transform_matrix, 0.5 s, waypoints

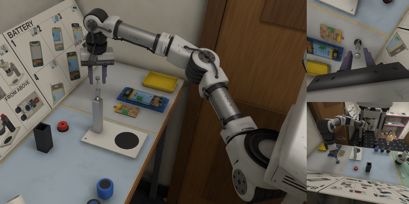R 854 -151 966, 0 0 -100, 72 69 0, 34. Base. Camera 281 561 1577, 34 -72 -61, -86 -50 10
matrix: -0.689 0.725 -0.005 0.854 0.725 0.689 0.000 -0.151 0.003 -0.003 -1.000 0.966; gripper: 0.034
base: 0.000 0.000 0.000

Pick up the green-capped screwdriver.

matrix: -0.689 0.725 -0.004 0.855 0.725 0.689 0.001 -0.151 0.003 -0.002 -1.000 0.955; gripper: 0.000
